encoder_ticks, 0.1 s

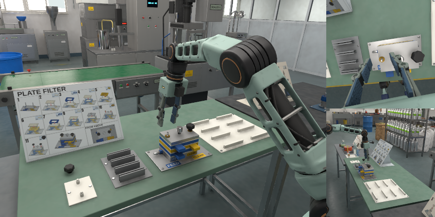R joints -24 37 -40 72 29 72 162, 639 10 170, 14 5 -99, 3 -100 -5, 54. Torso joints 300. Base. Camera -54 510 577, 76 -52 -39, -56 -83 2
1780,2471,1588,2864,2374,2868,3893,54,300,0,0,2048

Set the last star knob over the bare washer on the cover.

1723,2458,1607,2902,2384,2788,3893,54,300,0,0,2048
